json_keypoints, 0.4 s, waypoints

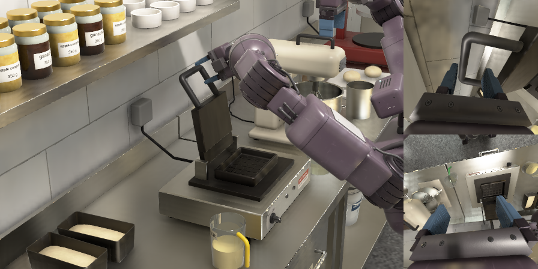R 436 -147 551, 0 0 -100, 0 100 0, 94. L 774 -3 419, 87 0 -50, -50 1 -87, 50. Camera -124 1704 1050, 43 -81 -40, -88 -47 -2
{"right": {"points": [435.6, -146.8, 671.2, 435.5, -203.8, 551.2, 435.6, -89.8, 551.2]}, "left": {"points": [669.7, -2.5, 479.0, 756.0, -2.4, 388.6, 791.1, -3.0, 449.1]}}

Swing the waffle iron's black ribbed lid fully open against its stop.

{"right": {"points": [434.9, -146.9, 671.4, 434.9, -203.9, 551.4, 435.0, -89.9, 551.4]}, "left": {"points": [612.7, -1.4, 485.6, 698.4, -1.2, 394.7, 733.9, -1.7, 455.0]}}
